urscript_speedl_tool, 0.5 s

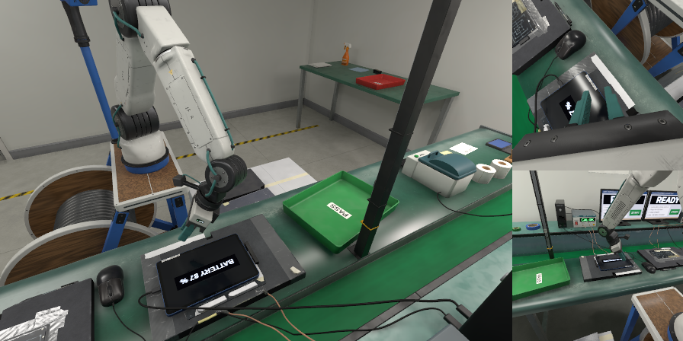R -195 528 488, -56 83 -6, -5 4 100, 26. Camera 1394, 0 56 83, 100 0 0

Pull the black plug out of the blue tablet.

speedl(in_tool([-0.020, -0.144, 0.022, 0.36, 0.28, -0.54]), a=5)
rq_move(195)
